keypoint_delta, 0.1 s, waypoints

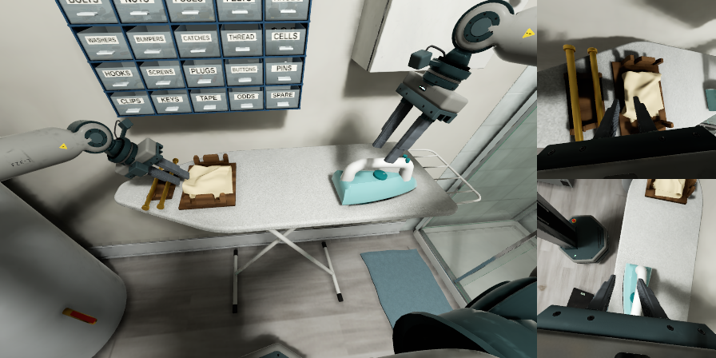R 290 325 428, -27 96 -3, -12 0 99, 50. L -285 489 496, 47 82 32, 85 -52 9, 32. Base. Camera 1421, 0 71 71, 100 0 0

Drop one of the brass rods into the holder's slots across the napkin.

R501500500 L504466501435540505423508504 B500500500
